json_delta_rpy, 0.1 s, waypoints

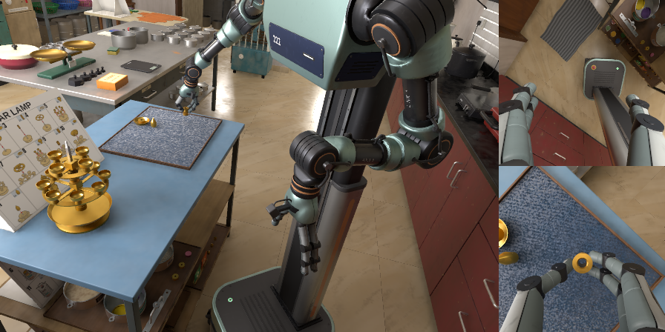R 146 -762 860, 4 -34 -94, -99 -12 0, 18, tips 0 -19 145, 12 18 147, -12 15 146. L 203 235 981, 1 0 -100, -1 -100 0, 126, tips 0 75 145, 12 -74 147, -12 -74 147. Base. Camera 571 646 1526, -41 -73 -55, -90 43 10

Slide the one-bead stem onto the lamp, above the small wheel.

{"right": {"position": {"x": 76.8, "y": 54.1, "z": 20.9}, "rotation": {"roll": 0.2, "pitch": -0.1, "yaw": 13.6}, "grip": 0.03, "thumb": {"thumb_x": 0.0, "thumb_y": 9.9, "thumb_z": -3.8}, "index": {"index_x": 0.0, "index_y": -9.0, "index_z": -3.0}, "middle": {"middle_x": 0.0, "middle_y": -7.3, "middle_z": -2.7}}, "left": {"position": {"x": 0.4, "y": 0.1, "z": -0.1}, "rotation": {"roll": -0.1, "pitch": 0.4, "yaw": 0.5}}, "base": {"forward": -0.2, "left": -0.2, "turn_left": 0.0}}
